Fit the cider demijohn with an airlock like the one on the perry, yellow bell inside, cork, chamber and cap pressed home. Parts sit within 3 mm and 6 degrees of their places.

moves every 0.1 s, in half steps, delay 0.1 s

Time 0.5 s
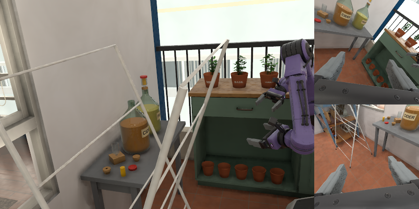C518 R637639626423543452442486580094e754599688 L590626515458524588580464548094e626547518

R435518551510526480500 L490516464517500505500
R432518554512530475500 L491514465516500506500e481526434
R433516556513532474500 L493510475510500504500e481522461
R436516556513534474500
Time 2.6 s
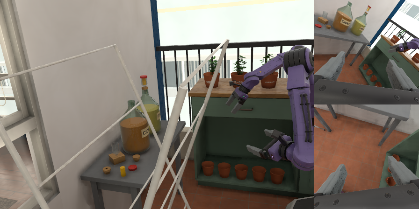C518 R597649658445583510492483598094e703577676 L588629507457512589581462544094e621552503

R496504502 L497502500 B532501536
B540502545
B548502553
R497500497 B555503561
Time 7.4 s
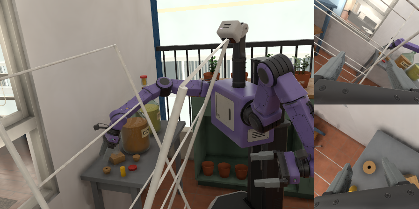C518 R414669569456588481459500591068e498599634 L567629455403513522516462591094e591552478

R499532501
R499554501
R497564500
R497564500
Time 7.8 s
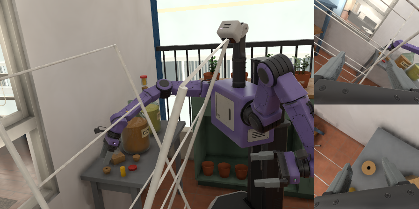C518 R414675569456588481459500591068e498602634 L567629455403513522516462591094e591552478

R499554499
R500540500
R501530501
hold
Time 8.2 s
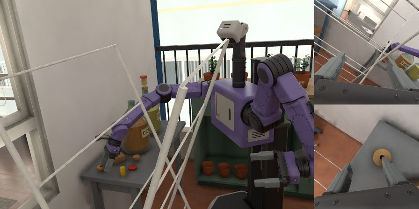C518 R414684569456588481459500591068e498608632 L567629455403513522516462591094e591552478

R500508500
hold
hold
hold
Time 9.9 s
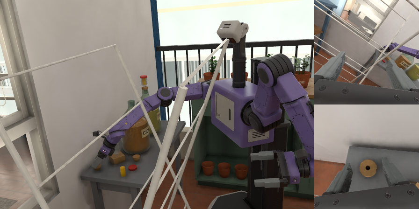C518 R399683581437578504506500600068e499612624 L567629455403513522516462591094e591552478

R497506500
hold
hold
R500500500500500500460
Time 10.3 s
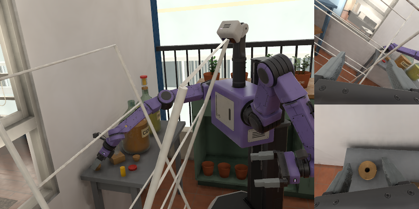C518 R398685581436577506510500600068e499614621 L567629455403513522516462591094e591552478

R500500500500500500460
R500500500500500500460
R500500500500500500490
R500500500500500500490
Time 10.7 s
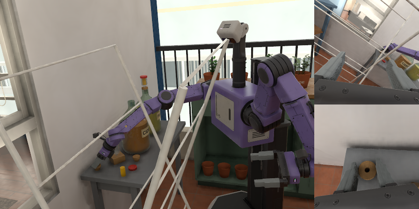C518 R398685581436577506510500600041e500615621 L567629455403513522516462591094e591552478

R500500500500500500490
R500496500
R501484501
R503466503500498500500
R507440507500496500500
R515418511500492500500
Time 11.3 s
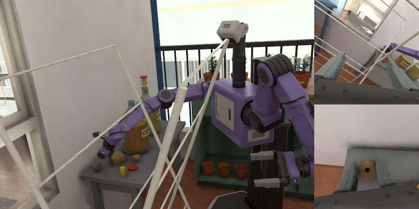C518 R398683581436577506509500600041e499612622 L567629455403513522516461591094e591552478

R525396517500490500500
R535384524500488500500e511388572
R545376530500486500500
R550376534500484497500
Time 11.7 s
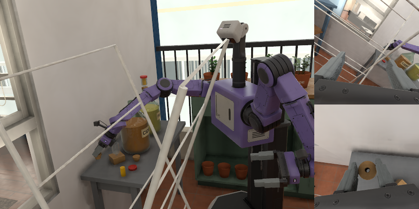C518 R402666583435576502504500600041e499597632 L567629455403513522516461591094e591552478

R554380538500484497500
R557382541500482497500
R560386547501480499500
R563386549501480499500
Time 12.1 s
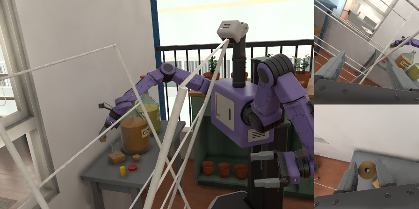C518 R411645590436576496494501600041e505580648 L567629455403513522516462591094e591552478

R566390552501480499500
R568394553499480499500
R569398557499480499500
R572402560500480497500
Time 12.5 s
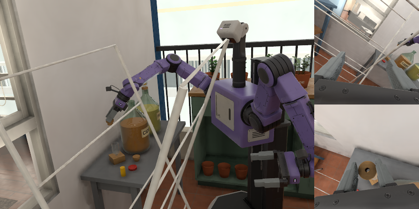C518 R423626598436576488482500598041e515571664 L567629455403513522516461591094e591552478

R577408567501480499500
R579414571501480499500
R582424577501480499500
R583434584501482499500e561556593
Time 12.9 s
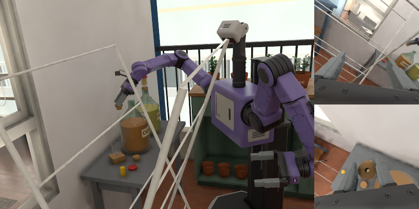C518 R436609609438576480470500595041e528570681 L567629455403513522516461591094e591552478

R585454591501484499500e550588594
R581474595500486497500e541612589
R568502591500488497500e538612572
R555522582500490497500e534608555
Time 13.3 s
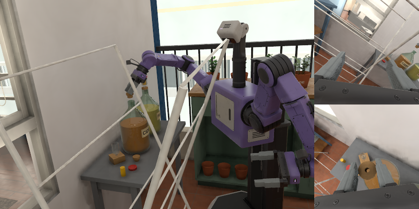C518 R451600624440576474460500592041e538583697 L567629455403513522516461591094e591552478

R537530560501494499500e526588537
R525528541501496499500e520564523
R515522525
R511514515
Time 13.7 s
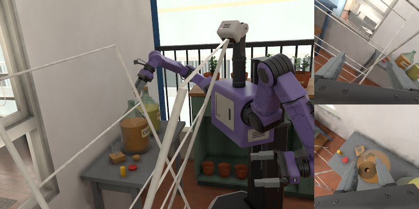C518 R458604636442576471456501590041e543599705 L567629455403513522516462591094e591552478

hold
hold
hold
hold
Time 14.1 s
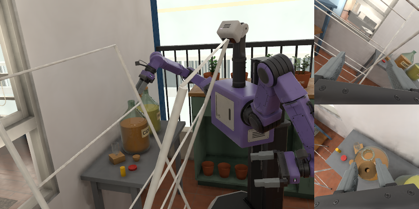C518 R460605638443577471456500590041e544602706 L567629455403513522516462591094e591552478

R486500495
R471500490
R454502482
R449504478
R454506480
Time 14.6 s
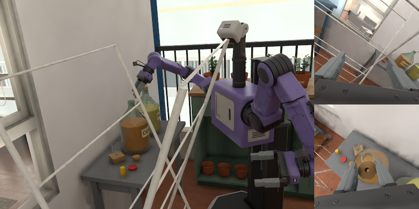C518 R456606636443577471456501590041e542599705 L567629455403513522516462591094e591552478

R465508485
R478508491
R486508495
R494510497
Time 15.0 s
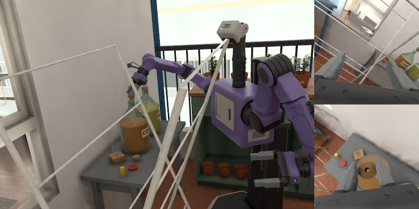C518 R449607633443577471456501590041e538594702 L567629455403513522516462591094e591552478

R499512499
R500516500
R500514500
R500510500
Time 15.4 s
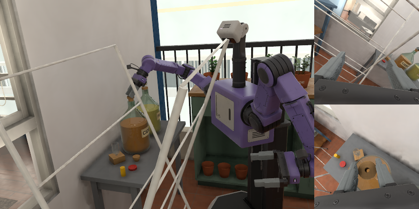C518 R448609633443577471456500590041e538595702 L567629455403513522516462591094e591552478

R500504500
hold
hold
R500506500
R500512500
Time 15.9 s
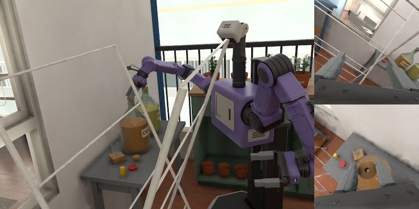C518 R448610633443577471456501590041e538595702 L567629455403513522516462591094e591552478

R499516501
R499518501
R499518501
R496520502
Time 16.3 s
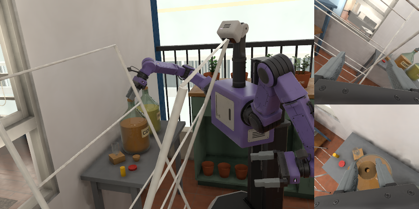C518 R448612633442576471456500590041e539596703 L567629455403513522516462591094e591552478

R496524502
R494526503
R494526503
hold
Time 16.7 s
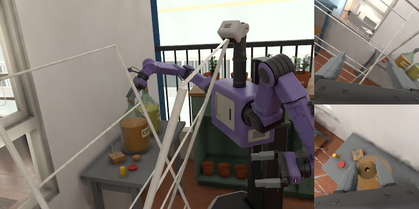C518 R448613633441576471455500590041e539597703 L567629455403512522516461591094e591552478

hold
hold
R496510502
R499502501501500496510
R500500500
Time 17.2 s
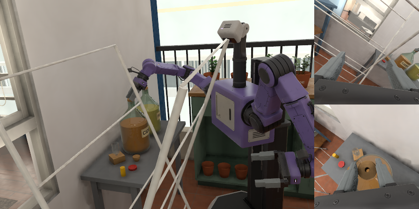C518 R448613633442576471456500590040e539597703 L567629455403512522516461591094e591552478

R500500500501500499500
hold
hold
R500494500
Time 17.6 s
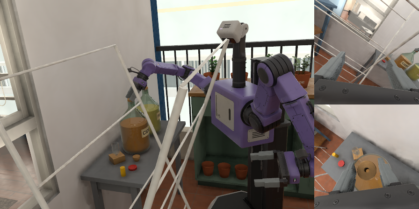C518 R448613633443577471456500590051e539597703 L567629455403513522516462591094e591552478

R499492501500500500460
R500492500500500500460
R500494500500500500460
R499498501500500500490
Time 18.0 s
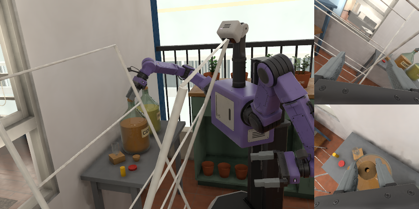C518 R448612633443577471456500590040e539596702 L567629455403513522516462591094e591552478

R499500501500500500490
R500500500500500500490
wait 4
R499506501
R499510501
R496514502
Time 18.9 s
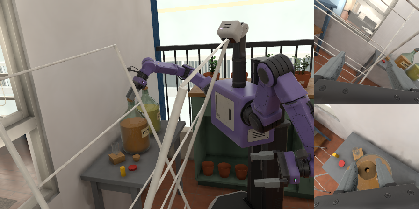C518 R448613633443577471455500590040e539596702 L567629455403513522516462591094e591552478

R496516502
R494520503
R494522503
R494524503
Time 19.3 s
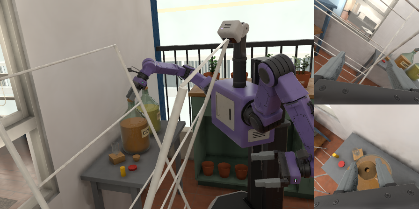C518 R448613633442576471455500589040e539597703 L567629455403512522516461591094e591552478

hold
hold
hold
hold
R494524503
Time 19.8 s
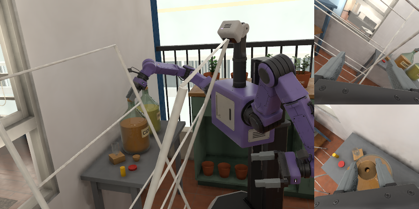C518 R448613633442576471455500589040e539597703 L567629455403512522516461591094e591552478

R493528505
R492532503
R490532505
hold
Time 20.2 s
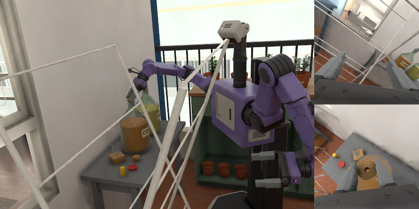C518 R448614633441575470455500589040e539598703 L568629455403512522516461591094e591552478

hold
R494518503
R499504501504502496510
R499502501
hold
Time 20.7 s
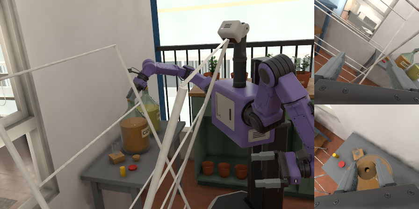C518 R448614633442576470455501589045e539598703 L567629455403512522516461591094e591552478

hold
R504494498
R501488499
R500480500
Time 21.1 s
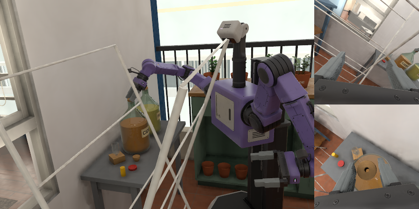C518 R448614633442577472456500590050e539597703 L567629455403513522516461591094e591552478

R500474500
R500476500
R500484500
hold
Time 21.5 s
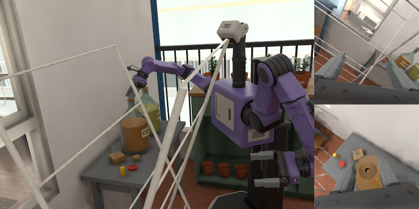C518 R448610633443577472456500590050e538595702 L567629455403513522516462591094e591552478

hold
hold
R500500500500500500473
hold
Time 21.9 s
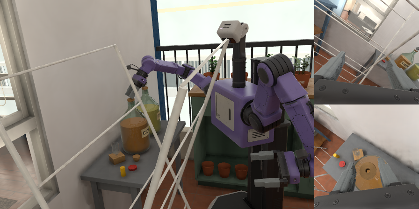C518 R448609633443577472456500590050e538595702 L567629455403513522516462591094e591552478

hold
hold
R500504500
R500508500
R500514500
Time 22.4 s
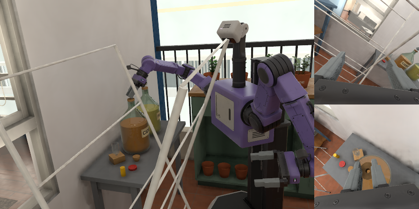C518 R448609633443577472456500590023e538595702 L567629455403513522516462591094e591552478

R499516501
R497516500
R496522502
R496526502
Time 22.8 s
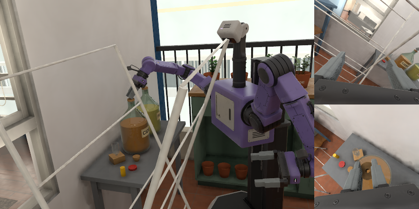C518 R448610633442576471456500590023e538595702 L567629455403512522516462591094e591552478

R494528503
R494530503
hold
hold
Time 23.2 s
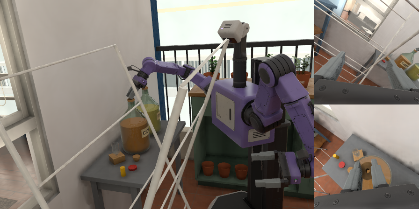C518 R448611633441575471456500590023e539596703 L568629455403512522516461591094e591552478

R496516502500500497500
R500502500501500499500
R506486497501502499500
R511472488503506497538
